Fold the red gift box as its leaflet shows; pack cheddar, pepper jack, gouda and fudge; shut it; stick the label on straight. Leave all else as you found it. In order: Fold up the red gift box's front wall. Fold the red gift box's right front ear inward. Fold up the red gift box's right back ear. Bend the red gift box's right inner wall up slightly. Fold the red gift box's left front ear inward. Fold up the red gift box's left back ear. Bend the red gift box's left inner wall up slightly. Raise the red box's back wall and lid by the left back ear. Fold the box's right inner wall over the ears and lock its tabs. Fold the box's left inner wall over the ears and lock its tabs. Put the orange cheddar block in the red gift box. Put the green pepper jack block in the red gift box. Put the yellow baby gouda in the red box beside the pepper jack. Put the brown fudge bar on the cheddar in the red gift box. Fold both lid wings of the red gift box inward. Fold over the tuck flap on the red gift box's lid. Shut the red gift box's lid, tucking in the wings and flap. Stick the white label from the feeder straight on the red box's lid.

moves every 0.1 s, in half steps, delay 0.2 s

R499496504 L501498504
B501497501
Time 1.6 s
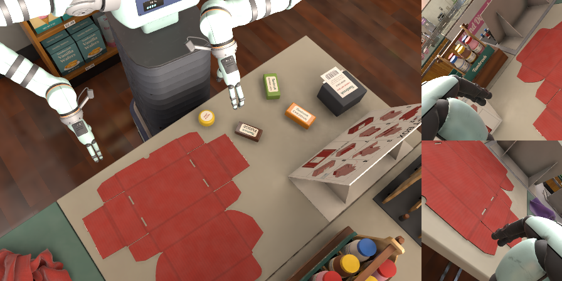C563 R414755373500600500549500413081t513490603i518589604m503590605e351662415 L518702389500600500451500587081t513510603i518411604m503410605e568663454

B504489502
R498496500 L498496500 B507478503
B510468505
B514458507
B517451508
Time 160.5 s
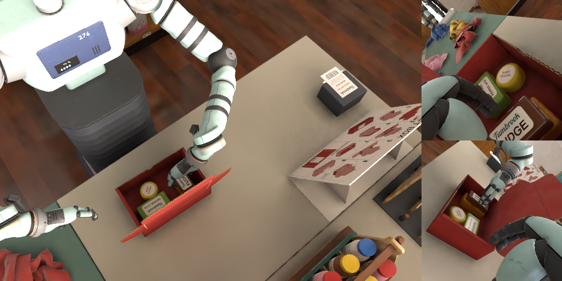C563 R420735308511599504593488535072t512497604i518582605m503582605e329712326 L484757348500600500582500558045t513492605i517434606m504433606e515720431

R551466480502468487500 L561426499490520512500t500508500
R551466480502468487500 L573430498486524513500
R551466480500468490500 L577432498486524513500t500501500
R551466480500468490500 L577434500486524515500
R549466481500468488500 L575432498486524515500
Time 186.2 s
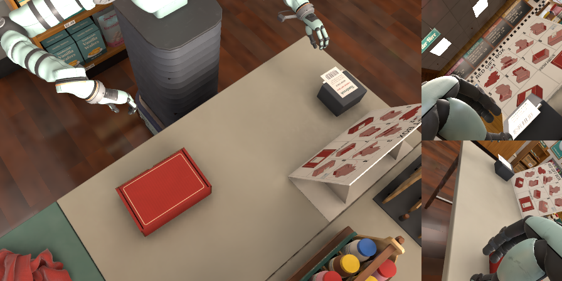C563 R440732393500600500600500507026t513520605i518559605m503558605e361695434 L603747469535574442462567563024t513479604i518443605m504442605e585702578

L508538486472492483500
L509534482477494486500
L514526475486496490500
L517518472493498495500
L516510477
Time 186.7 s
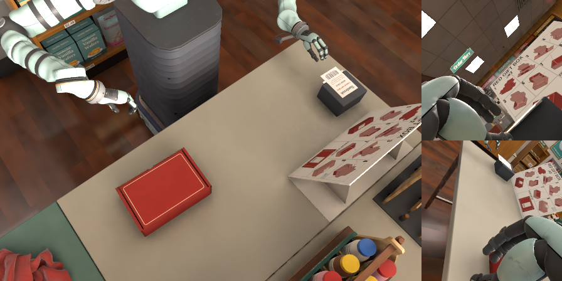C563 R440732393500600500600500507026t513520605i518559605m503558605e361695434 L606757464548552430470585543024t513479604i518443605m504442605e573726574

L512504486
L505500495
hold
hold
hold
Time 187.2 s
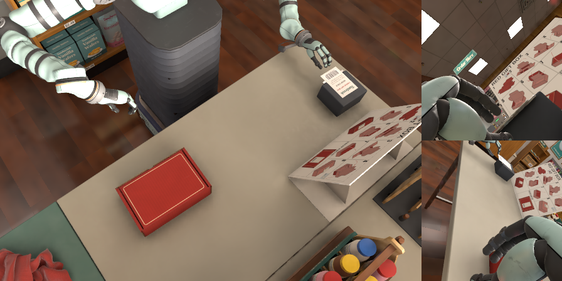C563 R440732393500600500600500507026t513520605i518559605m503558605e361695434 L609760459549550429471586541024t513479604i518443605m504442605e573731568

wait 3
L510496490
L518496478
L518498474
L516498477
L513496483
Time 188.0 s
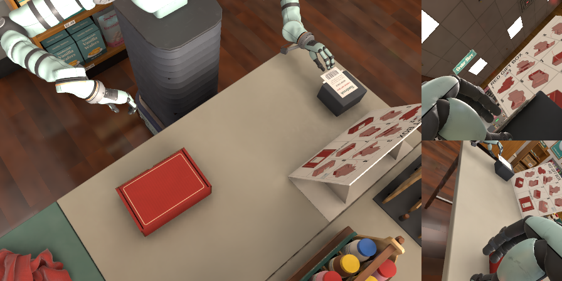C563 R440732393500600500600500507026t513520605i518559605m503558605e361695434 L612759455549550429471586541024t513479604i518443605m504442605e574731565

L508496490
hold
L500496500
hold
hold
L498498500500498498500t500498500i500502500m500503500
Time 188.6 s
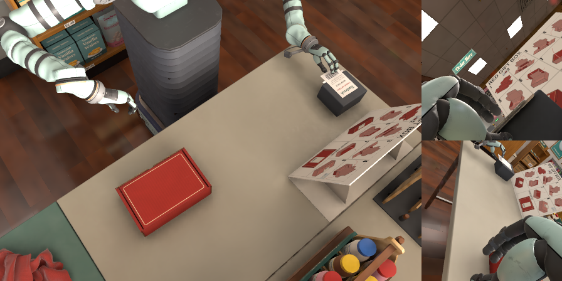C563 R440732393500600500600500507026t513520605i518559605m503558605e361695434 L614759452549550429471586541024t513479604i518443605m504442605e575732560

Lt500495500i500505500m500505500
hold
Lt500496500i500505500m500505500
Lt500496500i500505500m500505500
Li500505500m500505500
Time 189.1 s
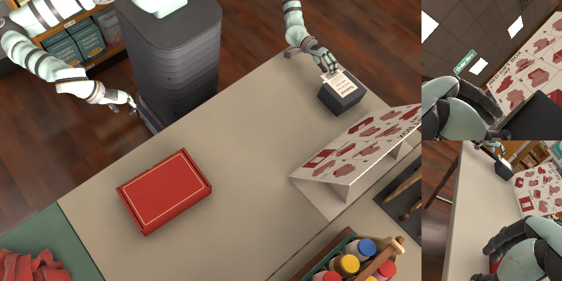C563 R440732393500600500600500507026t513520605i518559605m503558605e361695434 L614759451550550430471587541016t513475604i518447605m504446605e574732560

Lt500496500i500505500m500505500
Lt500496500i500505500m500505500
Lt500496500i500505500m500505500
L498496502t500496500m500505500
L497492505t500496500i500500499m500500499
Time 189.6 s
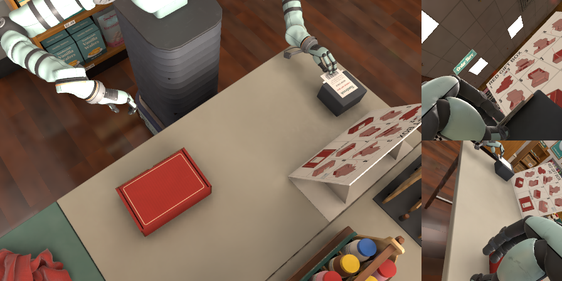C563 R440732393500600500600500507026t513520605i518559605m503558605e361695434 L614759451550550429471587541004t513470604i518453606m504453606e574732560

L495486507t500495500
L492478512t500498499i500504499m500503499
L487466519t501495498i499507498m500505499e508482523
L484448523t501492496i499509497m500506498
L484434523t501490496m500504498
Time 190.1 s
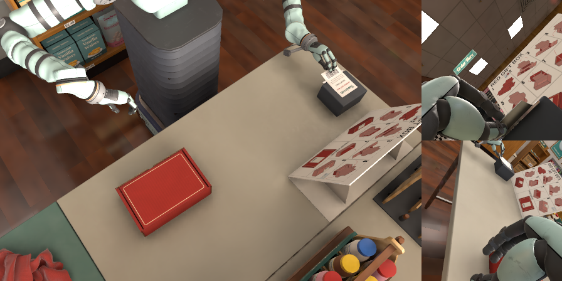C563 R440732392500600500600500507026t513520605i518559605m503558605e361695434 L613756453550550430471587541000t513466605i518455605m504455605e574731562

L488428521t501489496i500506498
L491428516e517464523
L494454509
hold
L500496502
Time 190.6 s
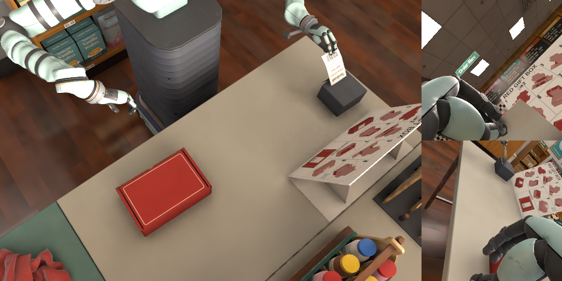C563 R440732393500600500600500507026t513520605i518559605m503558605e361695434 L610739458550550430471587541000t513466604i518457605m503457605e578723571

hold
R506498499500502500500 L493496497
R535504483500512500500 L464494472
R567512467500522500500 L433492446e493536452
R579516457500528500500 L420488434e490542439
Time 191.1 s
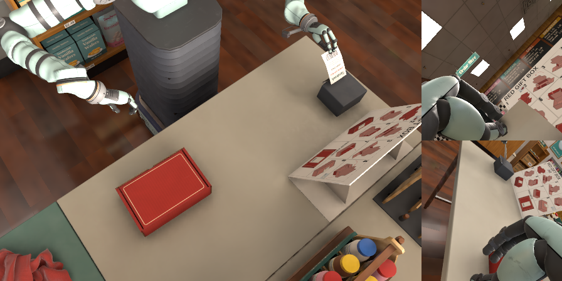C563 R442732392500600500600500505026t513520605i518559605m503558605e361695433 L608738457551550430471587541000t513466604i518457605m503457605e578722571

R581514454498530498500e549490434 L418488434e485544434
R584512458498530498500e554508439 L414488435e480544428
R582510460498528498500e560526442 L415486437e473542424
R582512460497528496500e567540447 L417488436e469540420
R584514458497530496500e572550452 L419488436e464534419
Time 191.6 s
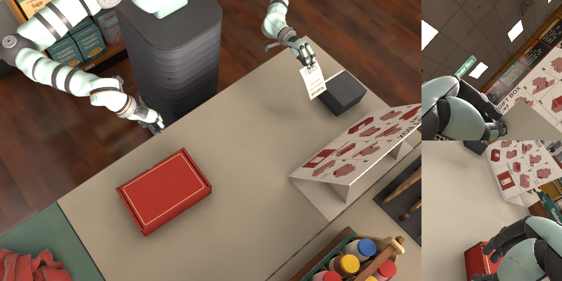C563 R464737380499600501598501479026t513520605i518559605m503558605e373692416 L586736438551550430471587541000t513466604i518457605m503457605e574734554

R584514458498530498500e581552456 L419488436e460530418
R584512460498528498500e584548462 L417488436e454524419
R582512462498528498500e586544470 L417488436e450518418
R575510466498526498500 L417488436e448510420
R556508475498520498500 L417488436e446506421
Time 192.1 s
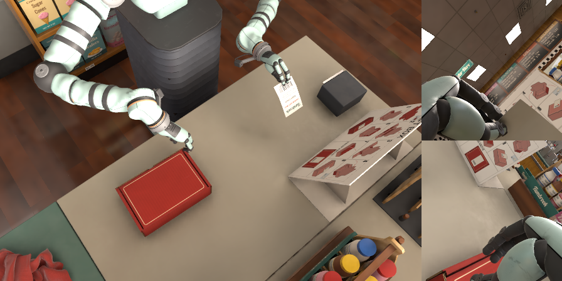C563 R486742368500600501589501454026t513520605i518559605m503558605e394704403 L563734419551550430471587541000t513466604i518457605m503457605e563744531

R536504485496512501500 L417488436e443500423
R517500495498506500500 L417488436e441492426
L417488438500502500500
L422488441
L429490446e461466432
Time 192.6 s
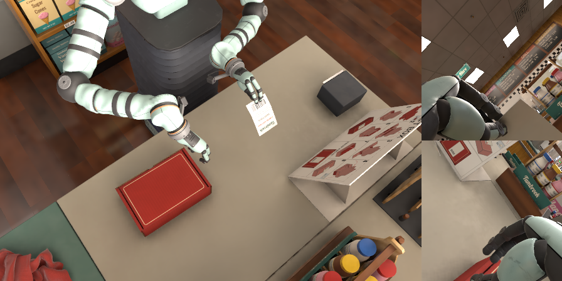C563 R497744362499600501582501443026t513520605i518559605m503558605e409709399 L540731401551550430471587541000t513466604i518457605m503457605e547744508

L446492459500502502500e485462442
R502496502 L467494474e493470461
L486496488e498484480
hold
hold
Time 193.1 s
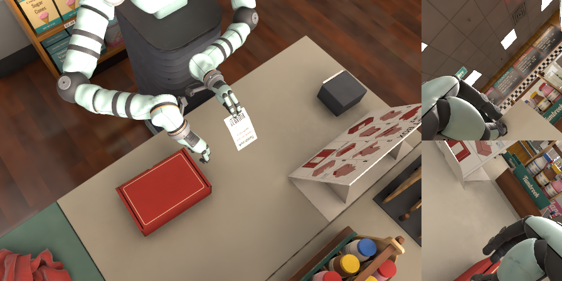C563 R497744362500600500582501443026t513520605i518559605m503558605e409709399 L524730388550550429471587541000t513466604i518457605m503457605e537737492

L501496504
hold
B500494500
B500484500
Lt501491497i499507497 B500472500
R491500496500500498500 B500462500
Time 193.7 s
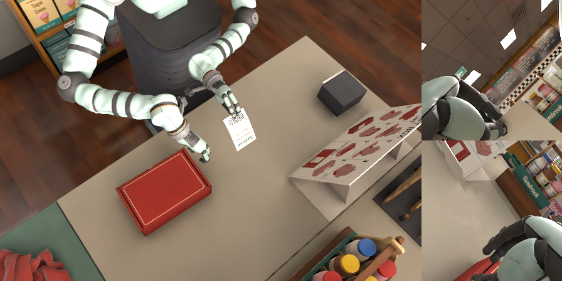C563 R497744362499600500582501443026t513520605i518559605m503558605e408709398 L524730388550550429471587541000t513466604i518457605m503457605e536736491

B500453500
B500445500
B499440500
B499437499
B500436499
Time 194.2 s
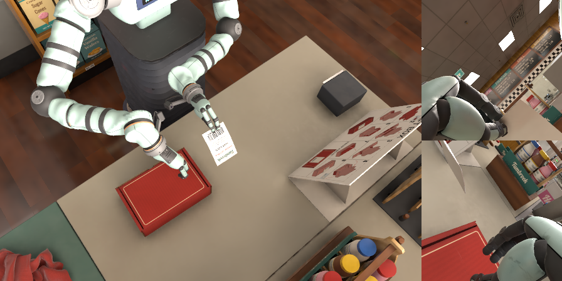C563 R479744347500600500582500443026t513520605i518559605m503558605e390709384 L506730374550550429471587541000t513466604i518458605m503457605e519736477

B500437500
B500440500
B500446500
L503496507498500500500 B499454500
L505494507 B499463500
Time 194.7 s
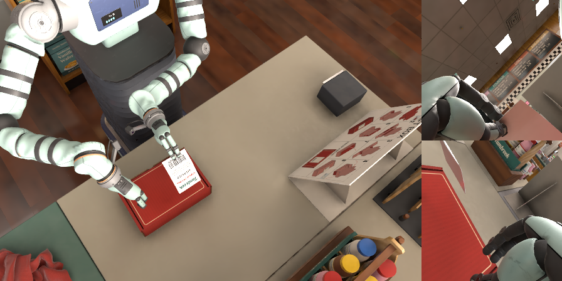C563 R452745325500600500582500443026t513520605i518559605m503558605e363709362 L479730351550550429471586541000t513466604i518458605m503457605e492736455

B500473499
B500484499
R505496505
L503496506
hold
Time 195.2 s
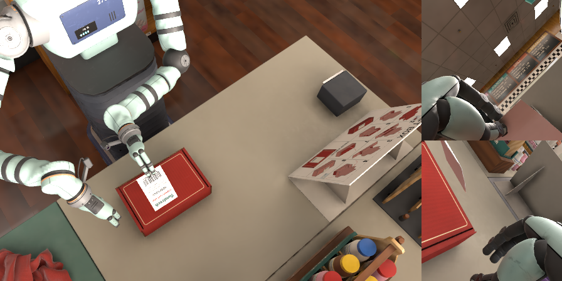C563 R437744314500600500582500443026t513520605i518559605m503558605e349709351 L464730340550550429472587541000t513466604i518458605m503457605e478737444

hold
hold
hold
hold
hold
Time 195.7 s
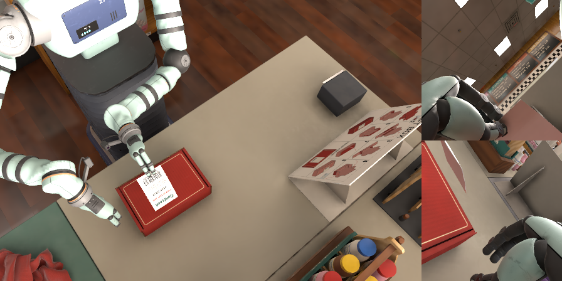C563 R437744314500600500582500443026t513520605i518559605m503558605e349709351 L464730340550550429471587541000t513466604i518458605m503457605e477736444

L503508507e508496499
L503520507e514494497
L503514504e509494496
hold
hold
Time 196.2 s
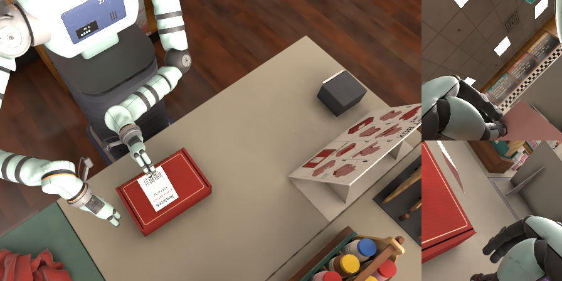C563 R438744314500600500582500443026t513520605i518559605m503558605e349709351 L465732341550550429471587541000t513466604i518458605m503457605e479736444

hold
hold
hold
L498508509
L496518511e505502503
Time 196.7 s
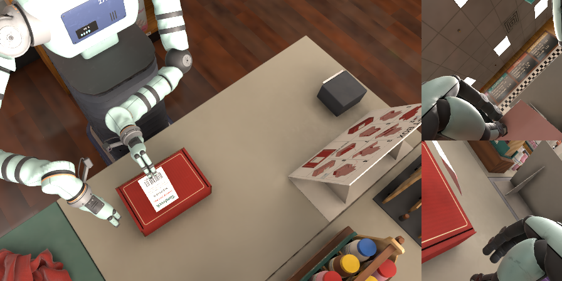C563 R437744314500600500582500443026t513520605i518559605m503558605e349709351 L465733341550550429471587541000t513466604i518458605m503457605e479736444

L496518511e508498499
L496516509e506496499
L499514506e504496499
L501512504e506494497
L501510504e505494495
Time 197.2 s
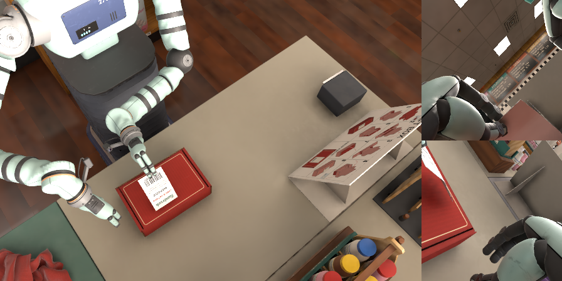C563 R437744314500600500582500443026t513520605i518559605m503558605e349709351 L464737343550550429471587541000t513466604i518458605m503457605e480736444

R505496505 L499508504e503494495
R537496522500506500500 L497508507
R571494540500514502500 L494510511
R588492548500516502500 L493514516
R589492550500516500500 L493518516
